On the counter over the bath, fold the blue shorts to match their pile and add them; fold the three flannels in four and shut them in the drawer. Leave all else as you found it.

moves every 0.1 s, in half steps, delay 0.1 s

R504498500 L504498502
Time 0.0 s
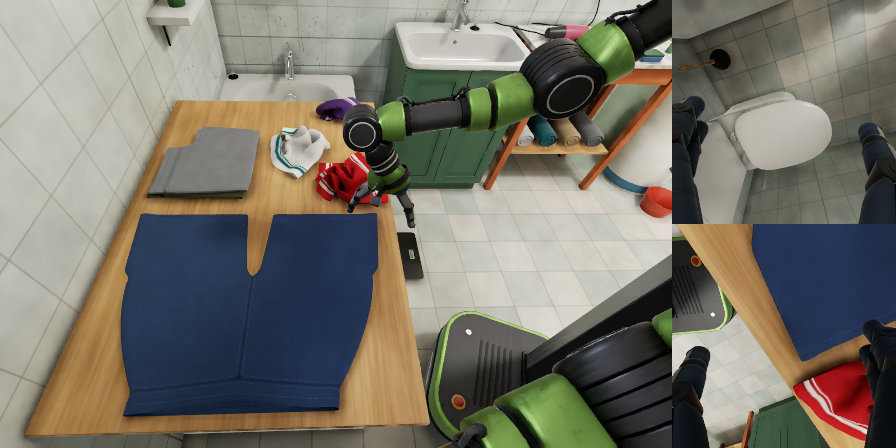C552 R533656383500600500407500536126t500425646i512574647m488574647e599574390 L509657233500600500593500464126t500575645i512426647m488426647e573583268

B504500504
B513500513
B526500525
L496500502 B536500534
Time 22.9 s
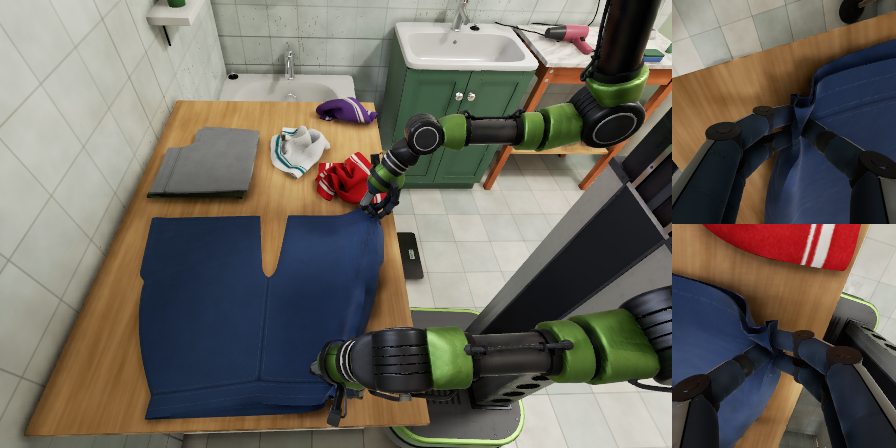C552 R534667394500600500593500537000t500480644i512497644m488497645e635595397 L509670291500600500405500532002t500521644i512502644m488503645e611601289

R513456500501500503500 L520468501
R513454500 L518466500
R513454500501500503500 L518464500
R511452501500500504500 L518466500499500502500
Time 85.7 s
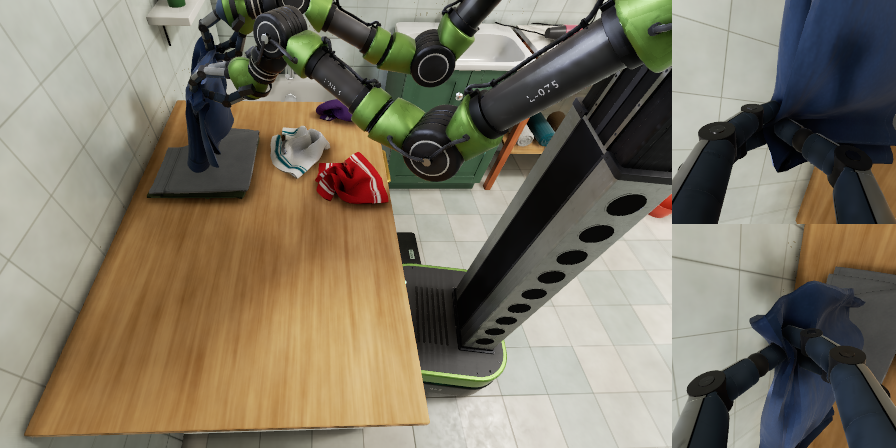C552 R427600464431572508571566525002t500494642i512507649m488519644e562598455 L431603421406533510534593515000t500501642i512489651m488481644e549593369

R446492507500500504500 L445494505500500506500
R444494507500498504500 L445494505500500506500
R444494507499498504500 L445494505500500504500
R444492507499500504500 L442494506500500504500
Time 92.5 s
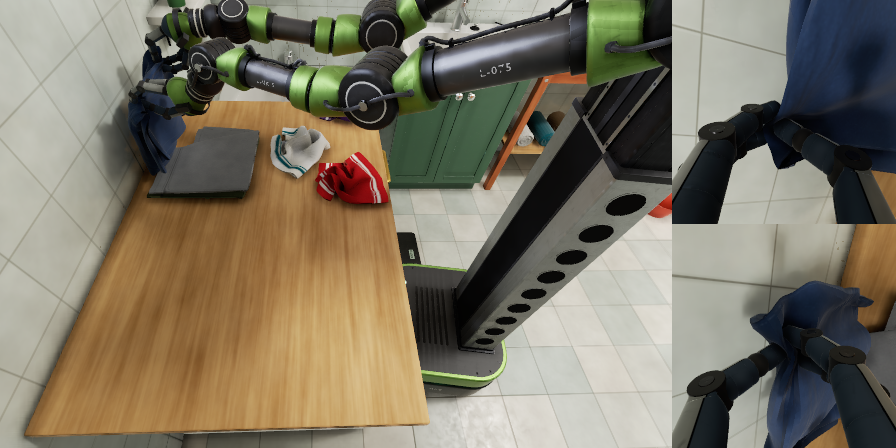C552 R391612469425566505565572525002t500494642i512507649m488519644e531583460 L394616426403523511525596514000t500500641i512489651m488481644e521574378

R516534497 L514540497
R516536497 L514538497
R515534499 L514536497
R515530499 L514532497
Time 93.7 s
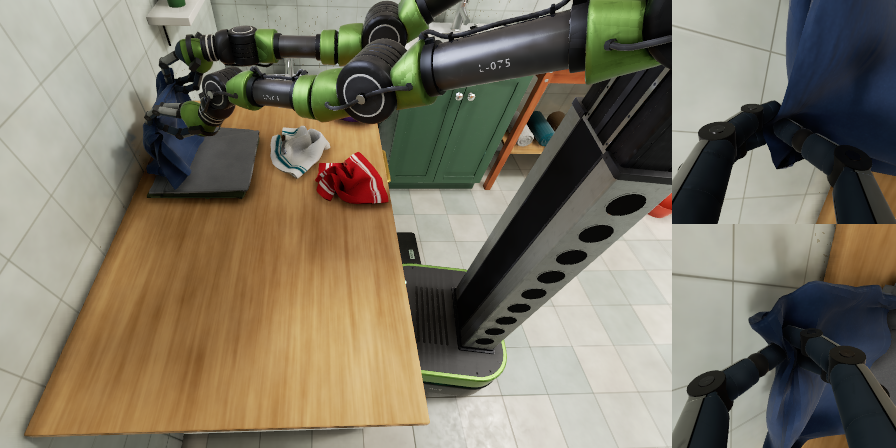C552 R394625469425566505565572525001t500494642i512506649m488518644e533586460 L397629426403523511525596514000t500500641i512489651m488481644e520572379

hold
hold
L508494495
hold
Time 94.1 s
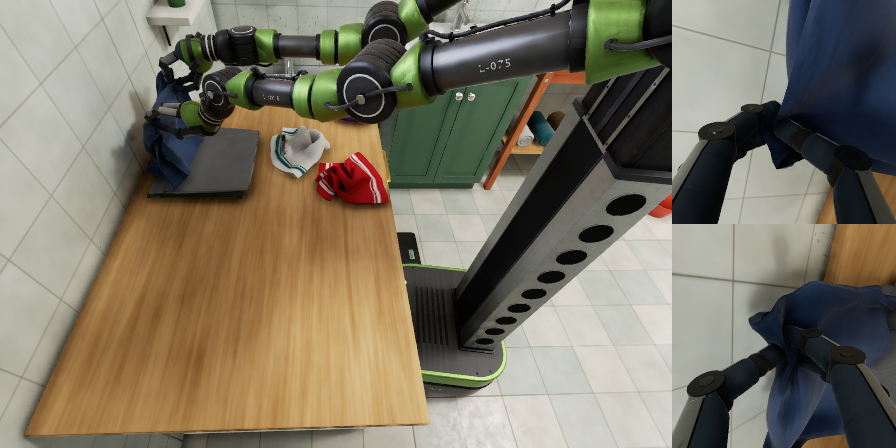C552 R394625469425566505565572525001t500494642i512506649m488518644e533586460 L397629426403523511525596514000t500500641i512489651m488481644e520572379

hold
hold
hold
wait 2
R511500498 L510500495
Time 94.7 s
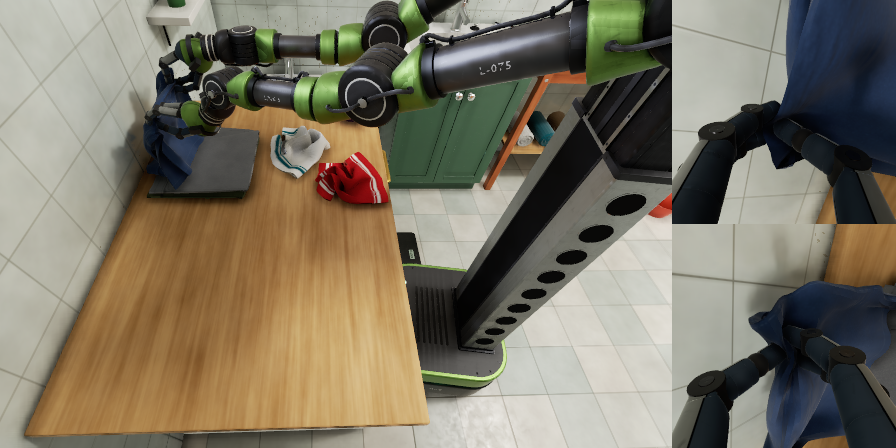C552 R394625469425566505565572525001t500494642i512506649m488518644e533585460 L397629426403523511525596514000t500500641i512489651m488481644e521573379

R515506499 L515506495
R520512499 L518514496503500499500
R522514498500502500500 L523518496
R527520497 L527522495501500498500
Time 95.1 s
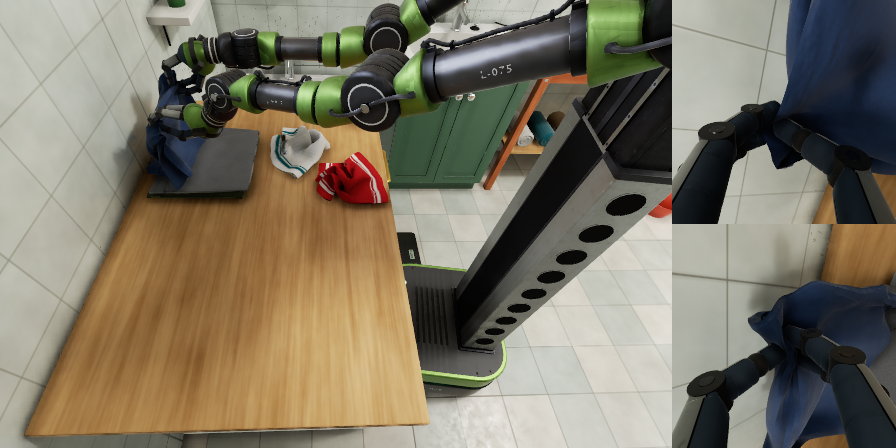C552 R396627469425566505565572525001t500494642i512506649m488518644e534587460 L399631426403524511525596515000t500500641i512489651m488481644e522575379

R531524497499500497500 L532524495
R535524498 L534524496499500497500
R537526499 L536528496
R539526500501500498500 L537528497501498496500
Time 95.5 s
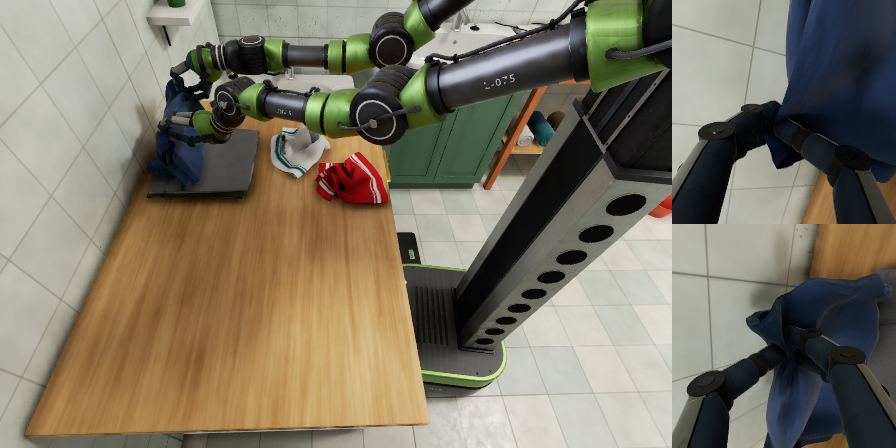C552 R400632469426567505566571524001t500494642i512506649m488518644e538591459 L403636426404525511526595514000t500500641i512489651m488481644e526581377

R541528498 L539530498501498496500
R541526498500500496500 L541528498500498494500
R541526498 L542528497
R541522498499498497500 L542522497500500494500
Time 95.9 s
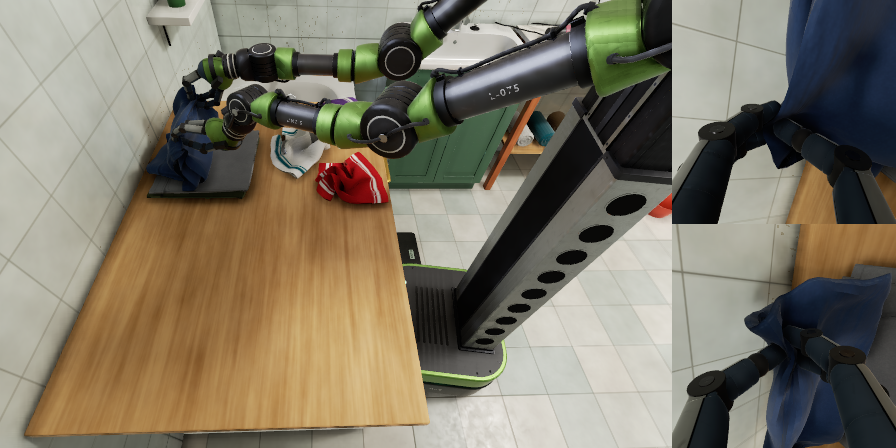C552 R406638469427568505567570524001t500494642i512506649m488518644e543596459 L409641426404528510529595515000t500500641i512489651m488481644e531587376

R539520498 L540522496500500494500
R537518499 L536518496500498494500
R535516498499500497500 L533516497500498496500
R530512499 L529514498500498496500
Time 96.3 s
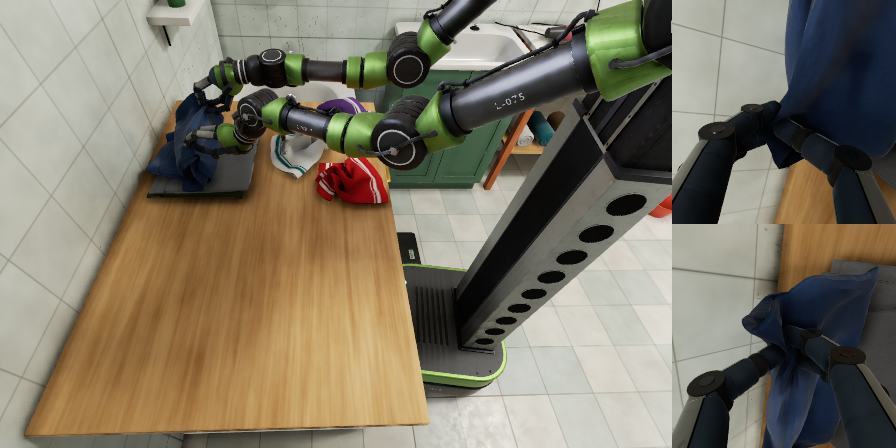C552 R412642468428569504567570525001t500494642i512506649m488518644e549601459 L416645426405531509532593515000t500500641i512489651m488481644e536593375

R524510498 L524512498
R515504499 L516506497
hold
R505496498
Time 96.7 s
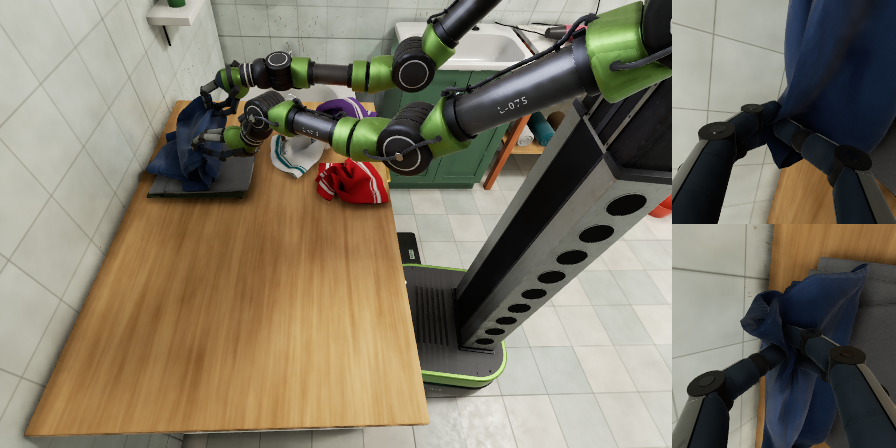C552 R416644468428570504568569524001t500494642i512506649m488518644e553604458 L419647426406533509534593515000t500500641i512489651m488481644e539595374

hold
hold
hold
R509500499501498498500 L510502497499500497500
R517504500 L518506498500500496500
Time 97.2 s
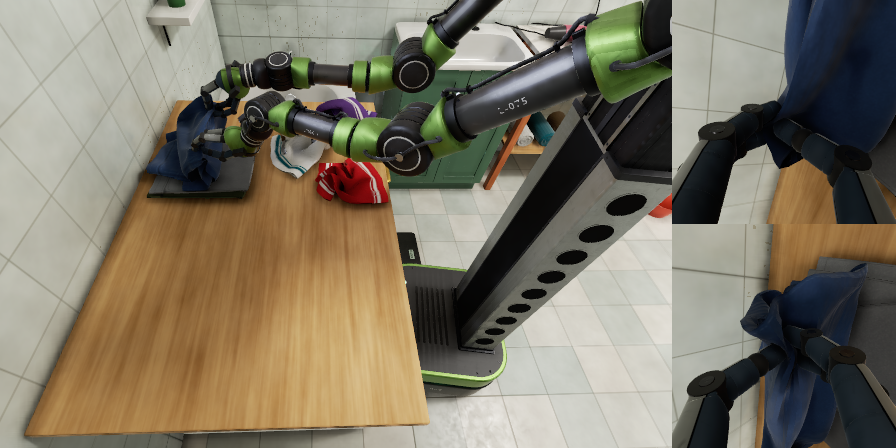C552 R416644468428570504568569524001t500494642i512506649m488518644e553604458 L419647425406533509534593515000t500500641i512489651m488481644e539595374

R523510500501496496500 L526510499500500494500
R530512501500498496500 L530514499500500494500
R534516500500498496500 L532516499498500493500
R537520499500498496500 L535520498499500491500
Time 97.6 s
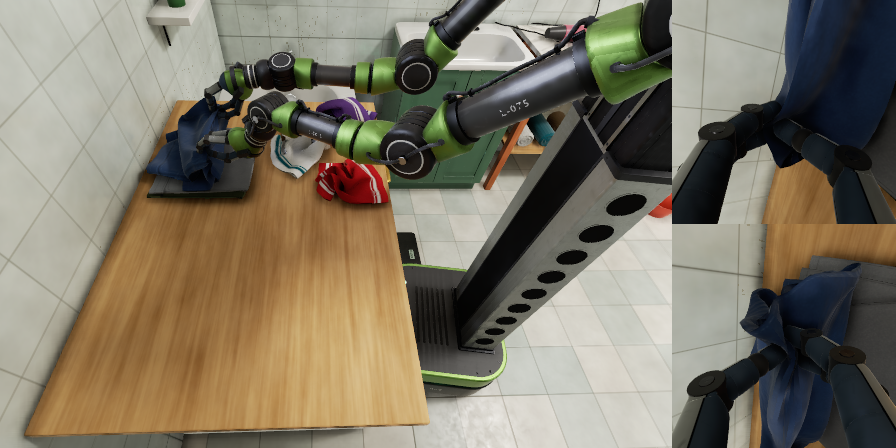C552 R419646468430571503569568525001t500494642i512506649m488518644e555605458 L422649426407536509537592515000t500500641i512489651m488481644e541597373

R539522500500498496500 L539522500499498491500
R538524501 L540524500499498491500
R540526502500500496500 L540524500500498489500
R540528500500500496500 L541528498500498489500
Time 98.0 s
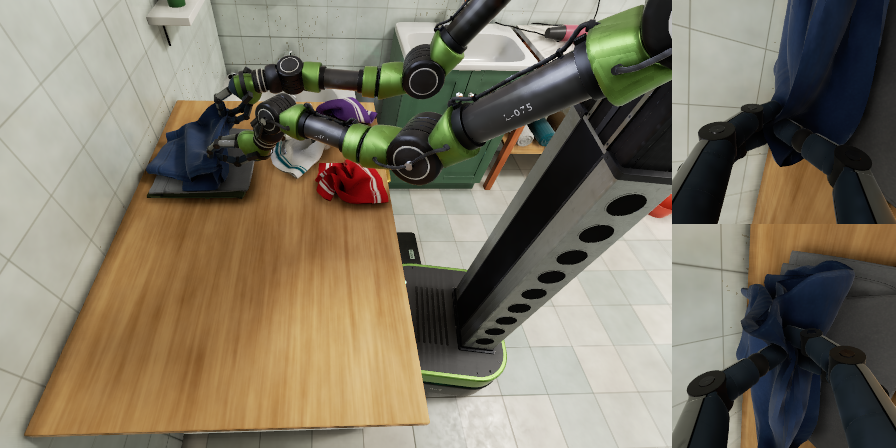C552 R425650469431573502571566526001t500494642i512506649m488518644e560608458 L428653426409540508541590514000t500500641i512489651m488481644e544600373

R539528500500500496500 L539526500500498489500
R537526499 L537528499499498491500
R534524500499500497500 L535526498499496491500
R532524499500500496500 L532524499499496491500
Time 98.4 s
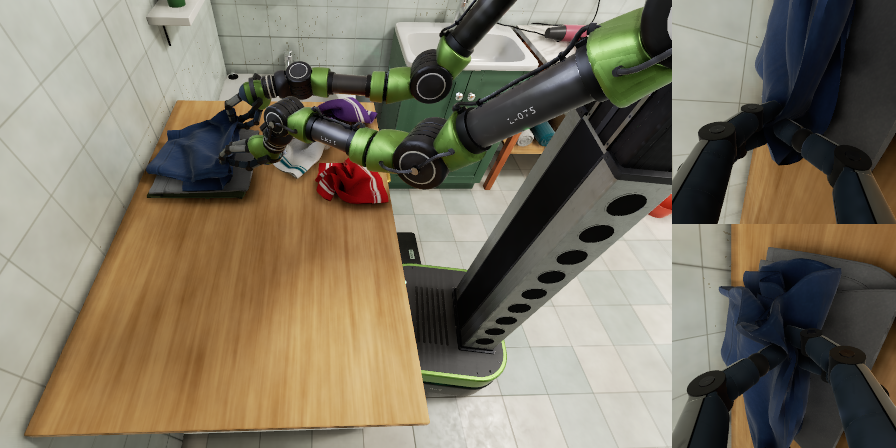C552 R431655469433574502572564525001t500494642i512506649m488518644e566611458 L435658426412546507547587514000t500500641i512489651m488481644e547602372

R528520500 L529520498499498491500
R525520501 L526518499499498491500
R522516500 L522516498
R517512500 L518512498500498496500
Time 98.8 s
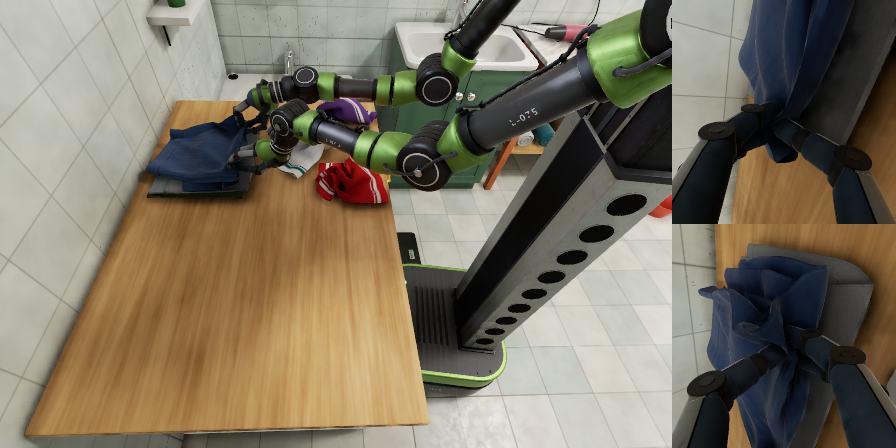C552 R436659469435576501573563525001t500494642i512506649m488518644e570613457 L440663426414551505551585515000t500500641i512489651m488481644e549603372

R511508498 L511508498
hold
L503500497
hold
